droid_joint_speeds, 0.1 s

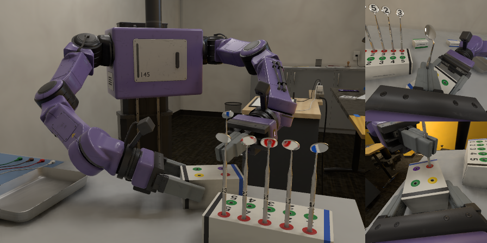R joints 58 28 124 48 109 68 -104, 692 -121 836, 29 89 -35, 95 -31 0, 84. L joints 89 5 56 40 43 -39 83, 729 -74 906, 40 -88 -26, -91 -41 0, 4. Torso joints 680. Camera 1261 -375 1104, -91 37 -22, 37 93 0

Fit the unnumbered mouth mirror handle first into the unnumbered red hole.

[0.01, -0.01, 0.00, -0.03, 0.00, 0.01, -0.01, 0.28, -0.02, -0.02, 0.00, -0.05, 0.00, -0.02, 0.02, 1.00, 0.000]
